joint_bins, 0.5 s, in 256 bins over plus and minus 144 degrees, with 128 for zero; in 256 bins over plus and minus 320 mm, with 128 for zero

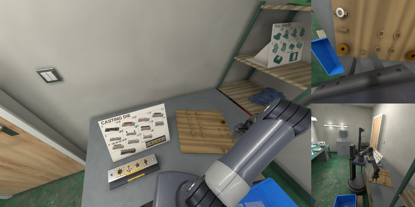R joints 42 59 70 0 52 -163, 461 -362 51, 0 0 -100, 86 51 1, 45. Torso joints 537. Base. Head 9 45. Camera 21 165 765, 70 11 -71, 16 -99 0

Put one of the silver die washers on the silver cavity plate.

128 130 128 128 125 128 74 128 128 128 128 128 128
